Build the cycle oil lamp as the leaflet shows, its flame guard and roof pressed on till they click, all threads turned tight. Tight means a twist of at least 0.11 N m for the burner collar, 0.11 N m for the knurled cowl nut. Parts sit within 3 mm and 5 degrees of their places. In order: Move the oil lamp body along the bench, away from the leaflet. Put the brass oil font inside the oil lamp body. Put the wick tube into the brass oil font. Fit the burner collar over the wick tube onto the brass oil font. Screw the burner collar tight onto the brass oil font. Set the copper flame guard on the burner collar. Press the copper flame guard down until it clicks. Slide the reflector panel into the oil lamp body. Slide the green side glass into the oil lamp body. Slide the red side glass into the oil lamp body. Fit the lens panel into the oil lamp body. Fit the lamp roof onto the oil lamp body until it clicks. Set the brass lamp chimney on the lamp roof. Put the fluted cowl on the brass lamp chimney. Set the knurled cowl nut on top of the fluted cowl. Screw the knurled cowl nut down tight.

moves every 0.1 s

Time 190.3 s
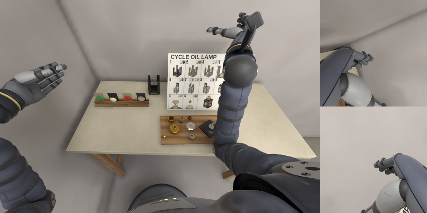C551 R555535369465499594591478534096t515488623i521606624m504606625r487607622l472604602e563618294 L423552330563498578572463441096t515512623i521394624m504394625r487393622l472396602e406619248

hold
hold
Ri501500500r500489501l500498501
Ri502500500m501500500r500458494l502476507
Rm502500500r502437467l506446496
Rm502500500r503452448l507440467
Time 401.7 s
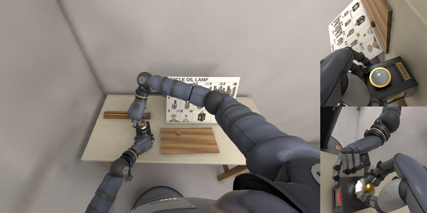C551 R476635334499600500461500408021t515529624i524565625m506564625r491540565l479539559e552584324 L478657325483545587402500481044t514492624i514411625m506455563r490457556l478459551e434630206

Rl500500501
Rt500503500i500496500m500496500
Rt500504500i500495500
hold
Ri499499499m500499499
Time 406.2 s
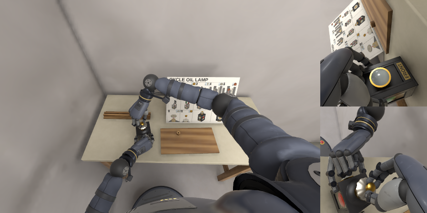C551 R476636334500600500428501431010t515535623i524560625m506559624r490540561l479539555e560586322 L477658325483545587402500481044t514492624i514411625m506455563r490457556l478459551e433630206

R501499499500552501500i498492497r500500497l500500498
R500499499500550500500t502516495i498492497m500493497r500500497l500501498
R499500499500548501500t503514495i498493497m500494497l500501498e525518483
R499500499500547501500t503513496i499493498r500501498l500501498e515525480
R500499500499548500500t503513496i499495498m499495498
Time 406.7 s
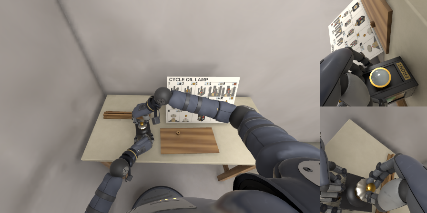C551 R476636333500600500401500516010t514534624i524560625m506559624r490540558l479541552e577595314 L477658325483545587402500481044t514492624i514411625m506455563r490457556l478459551e433630206

R499499500500548500500l500501499
R498500499500550500500t503512496r499501499
R498499500500555500500m500496498l500501499
R498499500500558500500
R498499500500559499500t503514495i499494498m500495498r500502499
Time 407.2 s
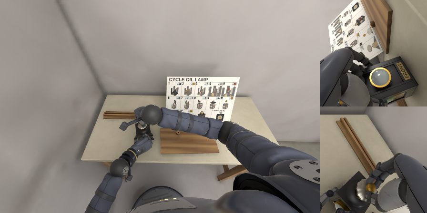C551 R476636333499600499462500592010t514534624i524560625m506559624r490541556l478542551e567608305 L477658325483545587402500481044t514492624i514411625m506455563r490457556l478459551e433630206

R498499500500546499500
R499499500501522499500t504515495i499493498
hold
R501499501500501499500i498493498
Rt504514496
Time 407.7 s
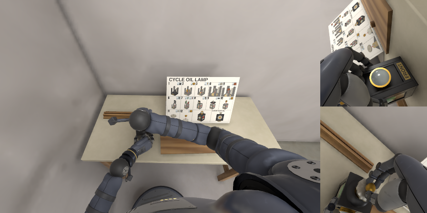C551 R476636333499600501492499600010t514534623i524560625m506559624r490543556l478542551e555613302 L477658325483545587402500481044t514492624i514411625m506455563r490457556l478459551e433630206

Rt502507498i499497499m500497499
R498499500500498499500t499500500i501500500m500501500
R499500501500485499500t500499500i501501500m500502500
R500500501499462499500t500498500i500503500m500503500
R501501500499447499500e547477516
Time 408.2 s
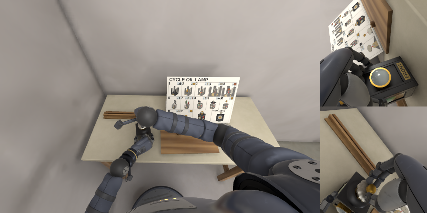C551 R475636333500600500455500589016t514531624i524562625m505562625r490543556l478542551e562611304 L477658325483545588402500481044t514492624i514411625m506455563r490457556l478459551e433630206

R502500500500443500500i500502500
R502500501500444500500t500500499
R501501501499448500500
R501501501499451500500
R500500501499453501500
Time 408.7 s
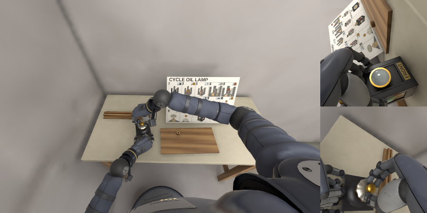C551 R476636333501600501401500511017t514531623i524563625m505562625r490543556l478542551e577595313 L477658325483545588402500481044t514492624i514411625m506455563r490457556l478459551e433630206

R500500501499454501500t500500501m500501500r500499502l500499502
R500500501500452500500t500499501i500501500m500502500r500499504l500499503
R500500501500449500500r500499503 Lt504479498i503522499
R499500501500447500500r500497504l501497503
R499500500500444500500t501499500i499501500m501501500r500497504l501498504
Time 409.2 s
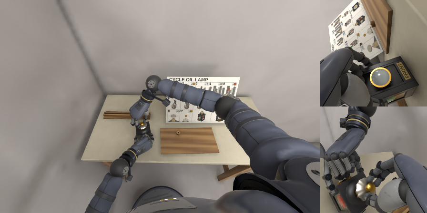C551 R476636334499600501434500425019t514530624i524564625m506564625r490540561l478539555e563589321 L477657325483545588402500481044t514492624i515411625m506455563r490457556l478459551e433630206

R500500500500454500500t501504500i499496500m501497500r500500506l501499506
R500499500500476500500 L500501500
Rm500496500
Rt500504499i500499500m500499500
Rt501511496i499496498m500497498r500500497l500500498
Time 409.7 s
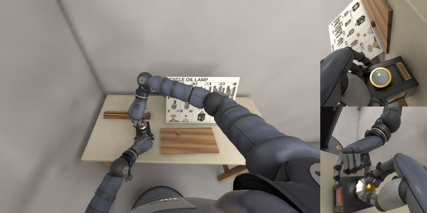C551 R476636334499600500461500408013t515533624i524562625m506561625r490541566l479539560e552586323 L477657325483545588402500481044t514493624i515411626m506455563r490457556l478459551e433630206

Rt502518494i499492497m499494497l501500497
R500501500500511499500t502511496i499494498m500496498r500500497e511500500
R500500499500534499500i499494498m500496499r500500497l501501497
R501500499500551500500t502510497r500500497
R501500499500555501500t502512496i499494498r500500497l500500498
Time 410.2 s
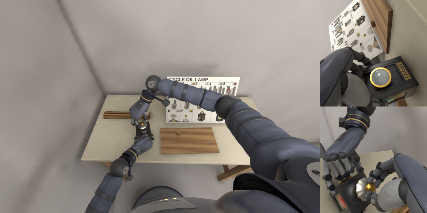C551 R476636334501600500419501442011t514534623i524561625m506560624r490540561l479540555e563588321 L477657325483545588402500481044t514493624i515411626m506455563r490457556l478459551e433630206

R501500499500553501500t503515495i499492498m500495498r500500497l500500498
R500500499500549501500t504517494m499494497l500500498
R499500499500547501500i498491497r500501497l500501498e520512486
R499500499500547501500m500493498l500501498
R499499499500547501500i498491497m500494498
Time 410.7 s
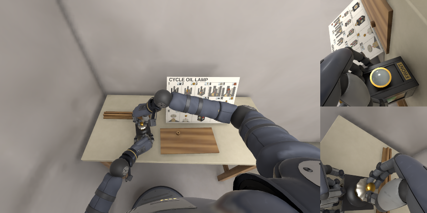C551 R476636333500600500405500530010t514535623i523561625m506559624r490541557l479541552e578594314 L477657325483545588402500481044t515493624i515412626m506455563r490457556l478459551e433630206

R498499499500548500500r499501499l500501499
R498500499500552499500
R498500500501557500500
R498499500501559500500
R498499500501551500500t503511497i499494498m500497499r500501500
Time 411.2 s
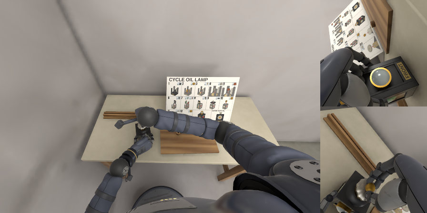C551 R476636333499600499475500597010t514535623i523561625m506559624r490542556l478541551e563609306 L477657325483545588402500481044t515493624i515412626m506455563r490457556l478459551e433630206

R498499501501528499500t501503500i500499500m500499500r500501500
R499499501500501499500t500499500i500501500m500501500r500499500
R500500501500471499500t500498500i500503500m500502500r500499500e526488510
R500501501500450499500m500502500
R501500501500443500500
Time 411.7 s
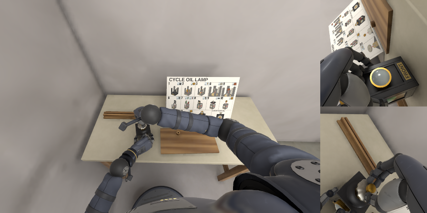C551 R475636333500600500442501581016t514531624i523563625m506561624r490541556l478541551e567607307 L477657325483545588402500481044t515493624i515412626m506455563r490457556l478459551e433630206

R501500501500444500500t500500499
R501500501500448500500
R500499501500452501500
R500499502500454501500m500501500e504472518
R500500502500455501500
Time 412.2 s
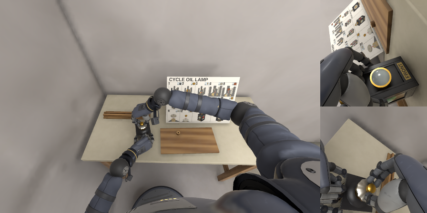C551 R476636333500600500400500501017t514531623i523564625m506562624r490541556l478541551e577591316 L477657325483545588402500481044t515493624i515412626m506455563r490457556l478459551e433630206

R500500502500455500500
R500500501500452500500t500499501m500501500r500500503l500500502
R500500501500448500500t501498501i500501500m500502500r500499504l500499503
R499500501500445500500
R498500500500446500500r500499505l501498503
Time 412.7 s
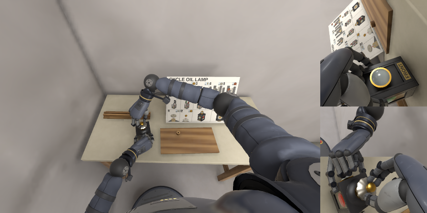C551 R476636334499600501442500418020t515530624i523564625m506564624r490540560l478540554e561586322 L477657325483545588402500481044t515493624i515412626m506455563r490457556l478459551e433630206

R499499500499464500500l501499503
Rm501500500r500500504
Rm501500500r500500502l500500502
Rm500500501r500500502l500500502
Rt500502500i500498500m500498500l500500502
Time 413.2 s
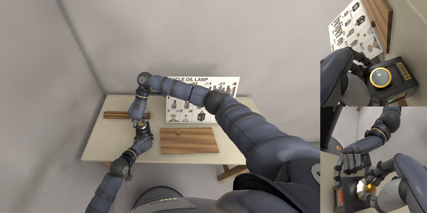C551 R476635334499600499461499408020t515529624i524565625m506564625r490540565l478539558e552584324 L477657325483545588402500481044t515493624i515412626m506455563r490457556l478459551e433630206

Rt500504500i500496500m500496500
Rm500496500
Rt500503500i500499500m500499500
Rt501508497i499497498m500497498r500501498l501500498
Rt502515495i499494498m500494497r500500497
R500500500500502500500i499493498r500500497l501500497
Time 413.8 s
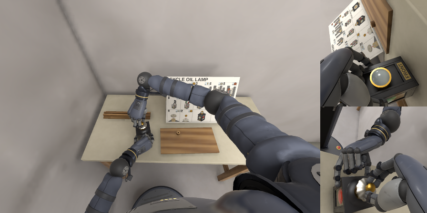C551 R476636334499600500461499408012t515534623i523562625m506561624r490540564l479539557e552584324 L477657325483545588402500481044t515493624i515412626m506455563r490457556l478459551e433630206

R500500500501522500500t502514495i499492498m499493497r500500497 Lt504478498i501521499
R501500500501545500500t502515495r500500497l500500498e543507494
R502500500500553500500i499491498r500500497l500500498
R501500499499552501500t501516495i498491497m500494498r500500497l500501498
R499500499499549501500i498490497m500493498r500501497l500501498e534510487
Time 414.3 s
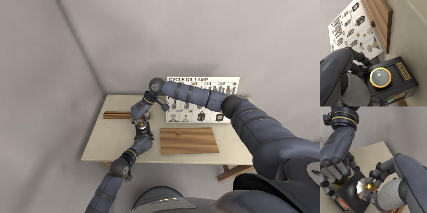C551 R476636334500600500409500459010t515535623i524561625m506559624r490540560l479540554e570588320 L477657325483545588402500481044t515493624i514412625m506455563r490457556l478459551e433630206

R499500499500547501500l500501498e523520482
R499500500500547500500i499492497r500501498l500501498e514524481
R500500500500547500500t502515495i499494498m500495498
R499500500500547500500t502512496i499495498m500496498r500501499l500501499
R499500500500550500500t502510497m500497499
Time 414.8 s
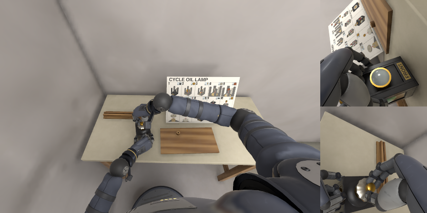C551 R476636333500600500411500545010t514535624i524560625m506559625r490541557l478541551e577598311 L477657325483545588402500481044t515493624i514412625m506455563r490457556l478459551e433630206

R499500500500555500500t502509498i499496499r499501499
R498500500500558499500r499501499
R498500501500558499500t502509498m500497499
R499500500500543499500t501504498i499498499m500499499
Rt500501500i500501500m500501500r501500500
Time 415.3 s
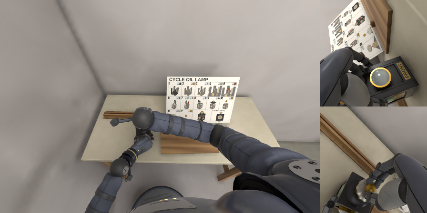C551 R476636333498600500487500599012t514533624i524560625m506560625r490542556l478542551e557612303 L477657325483545588402500481044t515493624i514412625m506455563r490457556l478459551e433630206

R500501501500488499500t500499500i500502500m500501500
R501501501500461499500t501498500i500503500m500502500e536484512
R502501500500446499500t501498499m500503500
R501501500500442499500m500502500
R500500500500445500500
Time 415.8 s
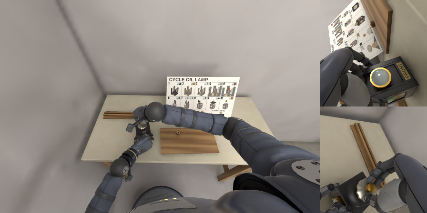C551 R476636333500600500427500568018t515530624i524563625m506563625r491542556l478542551e572603309 L477657325483545588402500481044t515493624i514412626m506455563r490457556l478459551e433630206

R501500501500449500500t500499500m500501500r500498504l500498504
R501500501499451500500i500501500r499499504l500499503
R500500502499453500500m501501500r499499507l501498505e498474518
R500500502499453500500l500500503
R500500501499451500500r500499505l500500503
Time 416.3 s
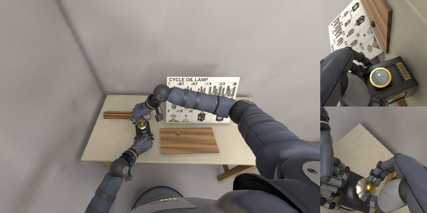C551 R476636334501600501402501483020t515530624i524564625m506564625r490541563l478540556e575590318 L477657325483545588402500481044t515493624i514412625m506455563r490457556l478459551e433630206

R499500500499449500500m500501500r500500502l500500502
R499500500500447500500r500500502
R499500500500444500500
R499500500500456500500t500503500i500496500m500496500l501499502
R499500500500479500500
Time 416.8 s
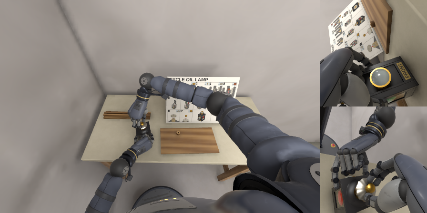C551 R476636333499600500457500410019t515530624i524564625m506564625r490540566l478539559e554585323 L477657325483545588402500481044t515493624i514411625m506455563r490457556l478459551e433630206

R501500500m500496500
Rt501502500i500499500m500499500
R501500501500500500500t501507498i499497499m500497498r500500497l500500498
Rt502510497i499496498m500496497l501500497
R500500500500513500500t501510497i499495498m500495498r500500497
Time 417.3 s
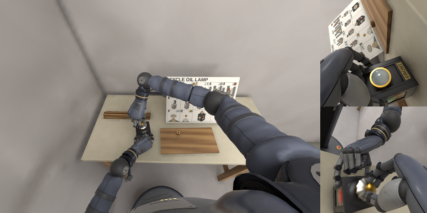C551 R476636334499600500461500408012t515534623i524561625m506560624r490540564l479539558e552585323 L477657325483545588402500481044t515493624i514411625m506455563r490457556l478459551e433630206

R501500500500537500500r500500497l501501497e535507496
R501500500500551500500t501510497i499494499r500500497
R501500499500553500500r500500497l500500498 Lt503478498
R500500499500551501500t502512496i499492498m499494498r500500497l500500498
R500500499500548501500t502514495m499493497l500500498e528518482
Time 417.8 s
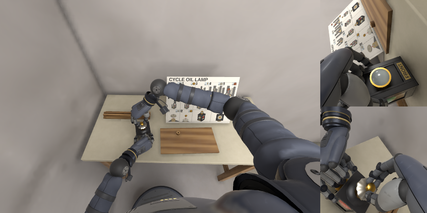C551 R476636333500600500405500469011t514534623i524560625m506560624r490540560l479540554e573589319 L477657325483545588402500481044t514493624i514411625m506455563r490457556l478459551e433630206

R500500499500547501500t503516495i498492497r500501497l500501498e517525479
R500500500500547501500l500501498
R499500500500548500500t503517494i498491497m500493497
R499500500500550500500t503516495r500501499l500501499
R498499500500554500500
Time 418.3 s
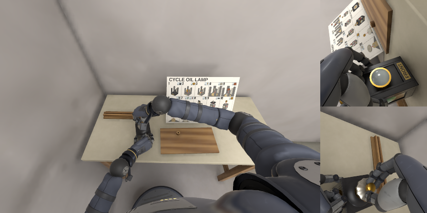C551 R476636333500600500417500556010t514535623i524560625m506559624r490541557l478541552e575601309 L477657325483545587402500481044t514493624i514411625m506455563r490457556l478459551e433630206

R498499500500557500500
R498500500500559500500t503514495i499492497m500494498r499501499
R499499500500550500500t502512496i499493498m500496499
R499499500500527499500t502511497i499494498r500501499
Rt503510497i499495498m500497498
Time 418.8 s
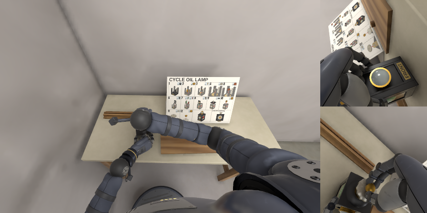C551 R476636333499600500491500600010t514534624i524560625m506559625r490542556l478541551e556613302 L477657325483545588402500481044t514492624i514411625m506455563r490457556l478459551e433630206

Rt503508498m500497499
Rt503508498i499496499m500498499
Rt502505499i499498500m500499500
R499500500500499500500t500501500i500499500
R500500500500489500500t500499500i500501500m500501500
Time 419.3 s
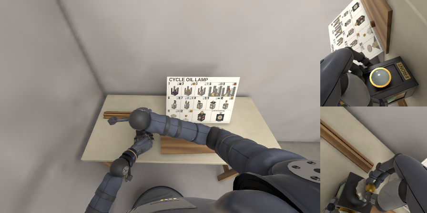C551 R476636333499600500491500600012t514533624i524560625m506559625r490543556l478541551e555613302 L477657325483545588402500481044t514493624i514411625m506455563r490457556l478459551e433630206

R500501500500467499500t500498500i500502500m500503500e532487511
R501501500500449499500t500498500i500503500
R501500501499443500500
R501500501499444500500m500502500r500499501l500500501
R501500501500448501500t501499500i500501500r500500503l500500503 Lt502479498
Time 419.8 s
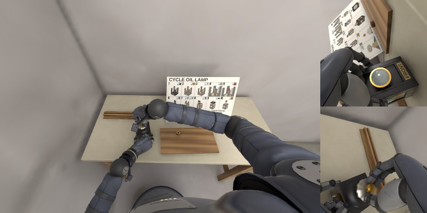C551 R476636333501600500418501557018t514530624i524563625m506563625r490542556l478541551e574602309 L477658325483545588402500481044t514493624i514412625m506455563r490457556l478459551e433630206

R501500501500451501500m500502500r500499504l500499503
R500500501499453501500t501499500r500498507l501498505
R500500501499454500500i500501500e491478518
R500500501500452500500r500499505l500500503
R500500501500450500500r500500502l500500502
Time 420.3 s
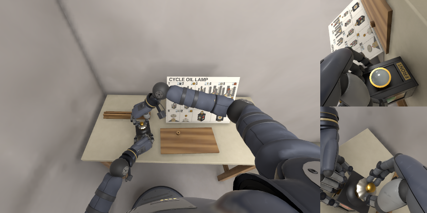C551 R476636333500600501405501470020t515529624i524565625m506565625r490540564l478540557e573590318 L477657325483545588402500481044t514493624i514412625m506455563r490457556l478459551e433630206

R499500500499447500500r500500502
R499500500499445500500
R499499500500450500500t500504500i499495500m500496500l501500501
R500499500500471500500t501504499i499497499m500498499r500500499
Rt501500500i500499500m500499500r499500500
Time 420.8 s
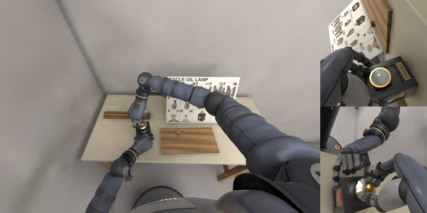C551 R476636333499600500460500408015t515532624i523562625m506562625r490540566l479539559e553585323 L478657325483545587402500481044t514492624i514411625m506455563r490457556l478459551e434630206

Rt500502500i500498500m500499500
Rt501509498i499495499m500496499r500501498l500500498
Rt501516495i499492497m500493497r500500497
Rt501517494i499491497m500492497l500500497
Rm500492497r500500497
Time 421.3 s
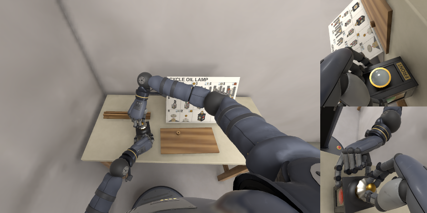C551 R476636334500600500461500408011t516535623i524560625m506561624r490540564l479540557e552585323 L477657325483545587402500481044t514493624i514411625m506455563r490457556l478459551e433630206

R499500500500507500500t501516494r500500497l501501498
R500500500500529500500r500500497l501501498
R500500500500549500500m499492497r500500497l500501498e546509492
R501500500500554500500t501515495l500500498
R501500500500553501500t500510497i498495498m499495498r500501497l500500498
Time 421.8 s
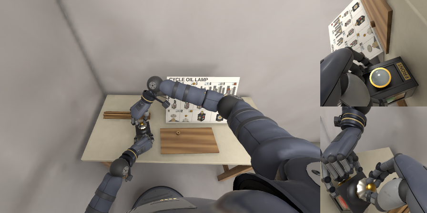C551 R476636334500600500415500447010t515535623i524559625m506561624r490540559l478541554e567588320 L477657325483545587402500481044t514493624i514412626m506455563r490457556l478459551e433630206

R500500500500550501500t501510497i498494498l500501498e532512485
R499500500500548500500t502512496m500494498l500501498
R499500500500547500500t502514495i499492497m500493497r500501499
R499500500500546501500t502515495
R499499500500547501500t502514495r500501499
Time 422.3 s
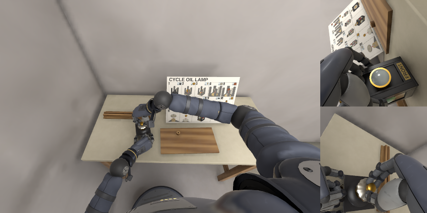C551 R476636333500600500406500535010t515535623i524559625m506560624r490541557l478542551e578595313 L477657325483545587402500481044t514493624i514412626m506455563r490457556l478459551e433630206

R499499500500552500500i498493498r500501499
R499500501500557500500
R499499501500559500500
R499499501500555499500t502511496i499495498m500495498r500501500
R499499501500533499500t501504499i500498499m500498499r500501500
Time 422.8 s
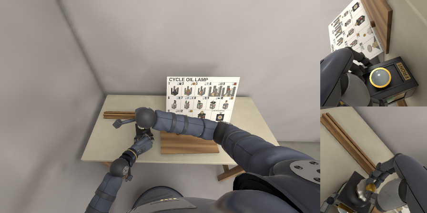C551 R476636333499600500481500598010t515534623i524559625m506560624r490542556l478542551e559610305 L477657325483545587402500481044t514493624i514412626m506455563r490457556l478459551e433630206

R500499500500507499500t500499500i500501500m500501500r500499500
R501500501500480499500t500499500i500502500m500502500r500499500
R501500501500460499500t500499500i500503500m500503500e537483512
R502500500500451499500m500502500
R502501500500450500500m500501500
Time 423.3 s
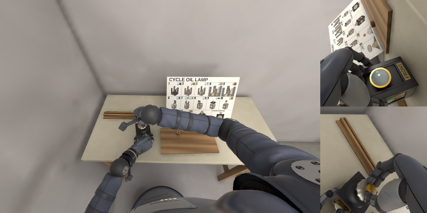C551 R476636333500600500444500583016t515531624i524562625m506563625r490542556l478542551e569605308 L477658325483545588402500481044t514493624i514412626m506455563r490457556l478459551e433630206

R501501500500450500500
R501500501500450500500
R500500502499452500500t500499500i500501500r500500503l500499503
R500500501499454500500t500498500m500501500r500499503e500472518
R500500501499454501500
